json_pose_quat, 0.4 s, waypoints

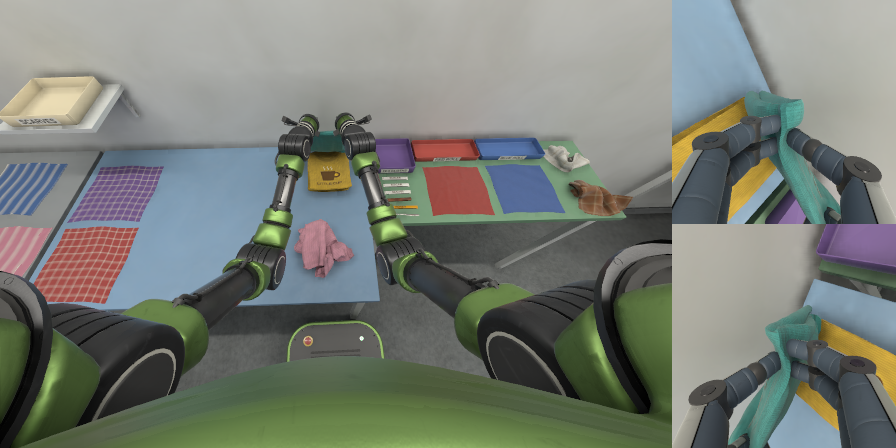R 821 -66 961, 69 0 -72, -65 -42 -63, 2, tips 0 -9 143, 12 10 145, -12 10 145. L 820 62 962, 69 1 -72, 64 -47 61, 2, tips 0 10 142, 12 -9 145, -12 -9 145. Base. Camera 100 -3 1573, 47 -2 -88, -4 -100 0
{"right": {"position": [0.821, -0.066, 0.961], "rotation": [0.201, -0.781, 0.499, -0.316], "gripper": 0.002, "thumb": [0.000, -0.009, 0.143], "index": [0.012, 0.010, 0.145], "middle": [-0.012, 0.010, 0.145]}, "left": {"position": [0.820, 0.062, 0.962], "rotation": [0.187, 0.793, 0.481, 0.323], "gripper": 0.002, "thumb": [0.000, 0.010, 0.142], "index": [0.012, -0.009, 0.145], "middle": [-0.012, -0.009, 0.145]}, "base": [0.000, 0.000, 0.000]}

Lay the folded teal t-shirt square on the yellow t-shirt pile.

{"right": {"position": [0.719, -0.066, 0.870], "rotation": [0.196, -0.788, 0.490, -0.318], "gripper": 0.000, "thumb": [0.000, 0.007, 0.134], "index": [0.012, -0.002, 0.139], "middle": [-0.012, -0.004, 0.139]}, "left": {"position": [0.717, 0.062, 0.870], "rotation": [0.180, 0.802, 0.467, 0.326], "gripper": 0.000, "thumb": [0.000, -0.006, 0.135], "index": [0.012, 0.003, 0.139], "middle": [-0.012, 0.002, 0.139]}}
